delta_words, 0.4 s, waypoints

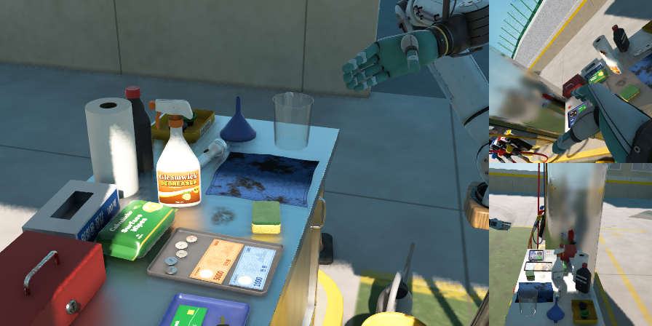R 235 293 948, -47 20 -86, -83 22 51, 96, tips 15 -12 123, 21 106 124, 4 106 125, -13 107 122, -28 104 102. Camera 721, 0 45 89, 100 0 0

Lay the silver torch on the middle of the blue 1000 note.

R left 10 down 10 away 15 tipaway 1 close 8t500509501i500491501m500491500r500491500l500494504
